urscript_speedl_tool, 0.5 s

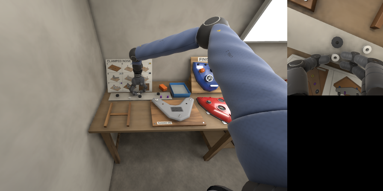R -47 579 731, 0 100 -1, -94 -1 -33, 27, tips 0 -26 159, 15 24 161, -15 24 160. Base. Camera 599, 0 64 77, 100 0 0

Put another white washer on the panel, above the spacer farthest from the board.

speedl(in_tool([0.000, -0.001, 0.006, 0.00, 0.00, 0.00]), a=5)
rq_move(228)
set_thumb([0.000, 0.012, 0.000])
set_index([0.000, -0.012, 0.000])
set_middle([0.000, -0.011, 0.000])
set_base([0.000, 0.000, 0.000])
